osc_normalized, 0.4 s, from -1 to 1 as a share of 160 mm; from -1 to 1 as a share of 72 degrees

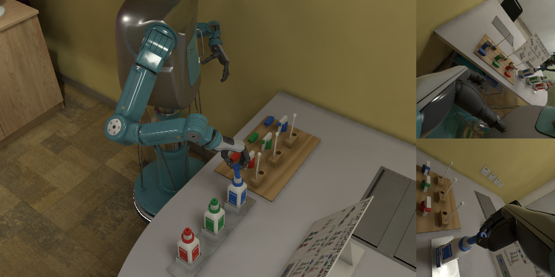R 359 -476 236, 16 -3 -99, 96 24 14, 13, tips 15 33 125, 21 60 125, 4 60 126. L 190 133 183, -32 -92 -22, -80 14 58, 96, tips 15 12 123, 21 -106 124, 4 -106 125. Base. Camera 428 -1448 1281, -12 71 -69, 99 16 -1

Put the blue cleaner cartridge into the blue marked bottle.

[0.041, 0.010, -0.082, -0.026, 0.079, 0.001, 1.00, 0.000, 0.000, 0.000, 0.000, 0.000, 0.000, 0.000, 0.000, 0.000, 0.000, 0.000, 0.000, 0.000, 0.000, 0.000, -1.00, 0.000, 0.000, 0.000, 0.000, 0.000, 0.000, 0.000, 0.000, 0.000, 0.000, 0.000, 0.000]
